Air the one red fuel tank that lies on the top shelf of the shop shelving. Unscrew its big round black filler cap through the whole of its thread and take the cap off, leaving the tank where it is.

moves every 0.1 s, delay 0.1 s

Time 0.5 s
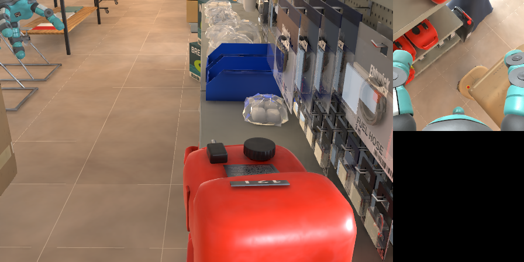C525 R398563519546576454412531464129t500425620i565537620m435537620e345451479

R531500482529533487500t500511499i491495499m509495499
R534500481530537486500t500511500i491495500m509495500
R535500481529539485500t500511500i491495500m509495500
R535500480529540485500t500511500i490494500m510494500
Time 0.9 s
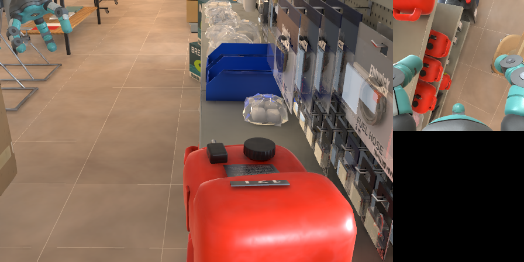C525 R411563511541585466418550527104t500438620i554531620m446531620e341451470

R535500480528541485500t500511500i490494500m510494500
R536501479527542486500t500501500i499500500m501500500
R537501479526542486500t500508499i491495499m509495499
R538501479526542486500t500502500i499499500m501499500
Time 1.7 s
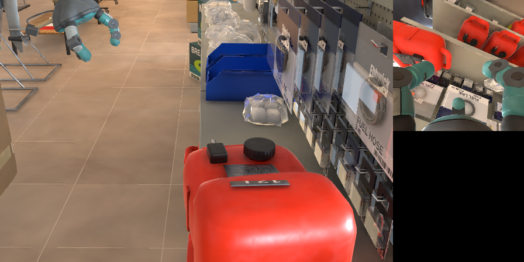C525 R444564493545588485530501595068t500455619i539522619m461522619e346451473

R542503477525543489500t500494501i506504501m494504501
R543503476526543490500
R543503476526543491500
R543504476526543492500
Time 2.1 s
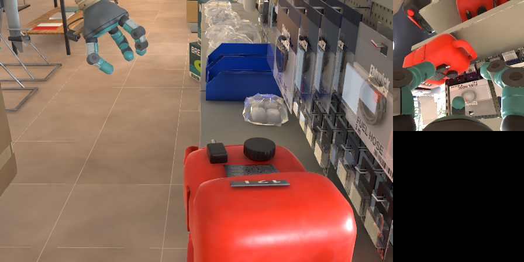C525 R463566483549586488578462550071t500453619i539523619m461523619e358452475

R543504476526544493500
R543505476526544495500
R543505475526544496500
R543505475525544497500
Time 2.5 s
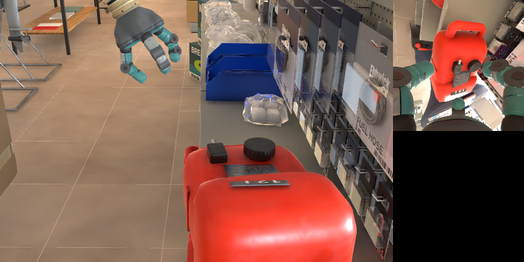C525 R482568473549587489583450475074t500452619i541524619m459524619e374456474

R543506476524544498500
R542506477524544500500
R541506477523545502500
R540507477522546503500
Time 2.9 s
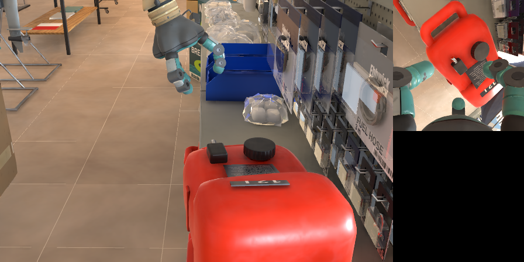C525 R501571462542590491543471415074t500452619i541524619m459524619e389464470

R539508478520546505500
R538508480519547507500
R536508481517547509500
R534508481514547511500
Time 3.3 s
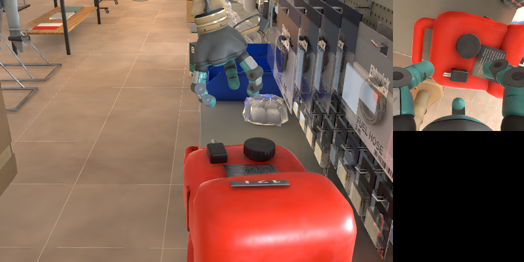C525 R518574453527596494476501403074t500452619i541524619m459524619e405476466

R530508483511544513500
R525508486508539513500
R518506490505530510500
R510504493503520507500
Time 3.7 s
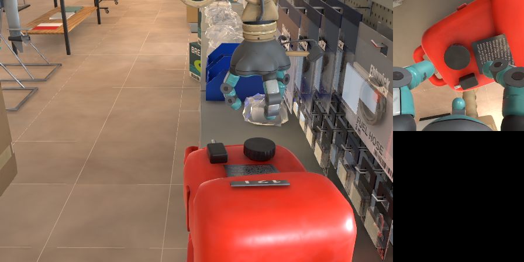C525 R530578446505600499423503436074t500452619i541524619m459524619e421498461

R504502497501510504500
hold
hold
R500499500500500499500
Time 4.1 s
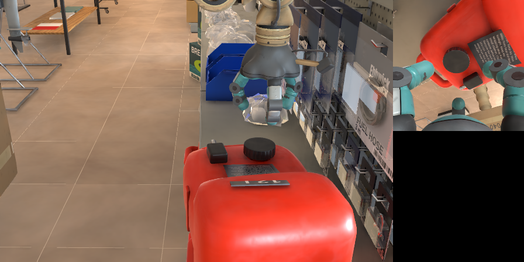C525 R532579445499600500415500448074t500452619i541524619m459524619e426508460

hold
hold
R498507502
R496519505
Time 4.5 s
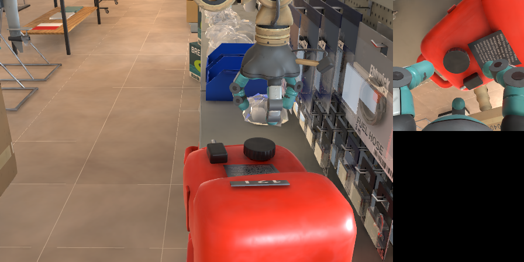C525 R532579445500600500415500448074t500452619i541524619m459524619e426508460

R496528505
R497533505
R497532503
R498526501
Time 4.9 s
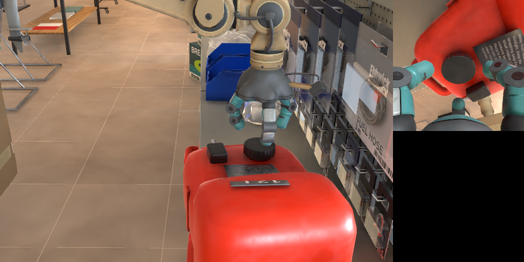C525 R531590447500600500415500448074t500452619i541524619m459524619e427510460

R499518500
R499512500
R500507500
hold
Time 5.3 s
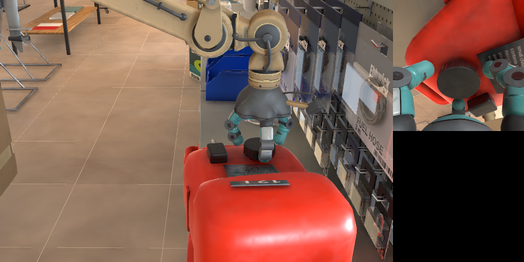C525 R531600447500600500415500448074t500452619i541524619m459524619e428514460

hold
R499499500
hold
hold
R499499500
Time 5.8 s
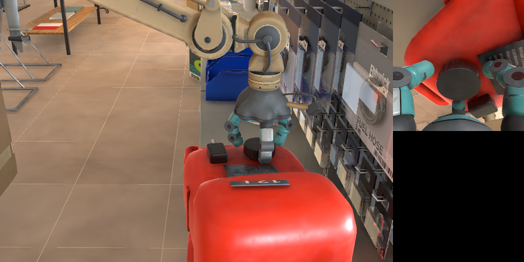C525 R531600447500600500415500448074t500452619i541524619m459524619e428514460

hold
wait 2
Rt500503500i497498500m503498500
Rt500507500i494497500m506497500
Rt500510500i492495500m508495500
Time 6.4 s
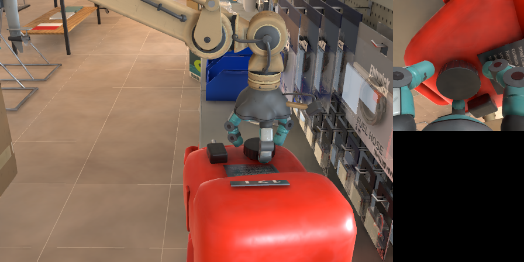C525 R530600447500600500415500448072t500454619i540523619m460523619e428514460

Rt500511500i491495500m510494500
Rt500505499i493496498m507496498
Rt500512494i484491492m516491492
Rt500519490i476486485m525486484
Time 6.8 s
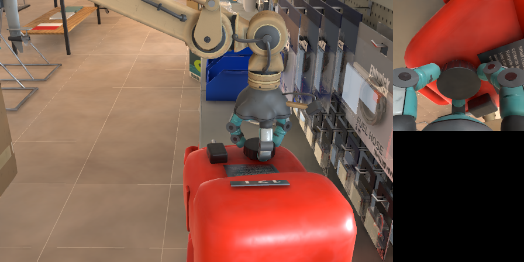C525 R530600447500600500415500448058t500461620i534520619m465520619e428514460

Rt500520490i475486484m526485483
R499500500
R499503500
R499504500500495500500
R499504500500489500500
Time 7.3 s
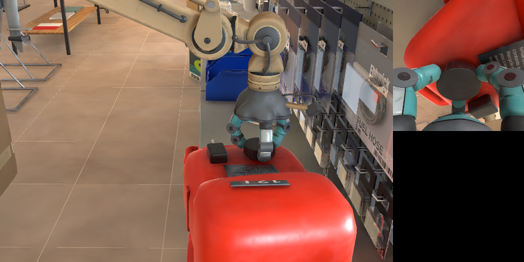C525 R531600447500600500415500448056t500462618i533519618m466519618e428514460

R500504500500483500500
R500503500500478500500
R500504500500475500500
R500504499500473500500
